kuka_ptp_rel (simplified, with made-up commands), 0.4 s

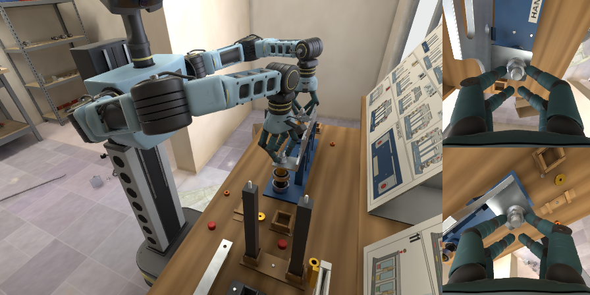R joints 108 11 -103 81 -71 84 11, 482 3 141, 0 -1 -100, -57 -82 0, 28, tips 17 -22 131, 19 22 131, -19 11 128, -19 -10 128. L joints 100 60 -93 95 -85 95 -136, 497 311 141, 0 0 -100, -99 -15 0, 27, tips 20 21 131, 19 -22 131, -19 -10 127, -19 10 127. Torso joints 620. Base. Camera 616 -557 543, -42 73 -55, 89 44 -10

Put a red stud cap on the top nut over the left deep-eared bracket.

R: PTP_REL {A1 0.26, A2 -0.13, A3 0.24, A4 -0.31, A5 0.23, A6 0.38, A7 -0.12}
R: GRIP(34.8)
R: SET_thumb({thumb_x 0.2, thumb_y 1.1, thumb_z 0.0})
R: SET_index({index_x 0.0, index_y -0.3, index_z -0.1})
R: SET_middle({middle_x 0.0, middle_y 5.6, middle_z 1.4})
R: SET_ring({ring_x 0.0, ring_y -6.6, ring_z 1.5})
L: PTP_REL {A1 0.55, A2 -0.09, A3 0.34, A4 -0.08, A5 0.34, A6 0.78, A7 0.06}
L: GRIP(32.5)
L: SET_thumb({thumb_x -1.0, thumb_y -0.3, thumb_z 0.0})
L: SET_index({index_x 0.0, index_y 2.3, index_z -0.1})
L: SET_middle({middle_x 0.0, middle_y -6.1, middle_z 1.4})
L: SET_ring({ring_x 0.0, ring_y 6.9, ring_z 1.4})
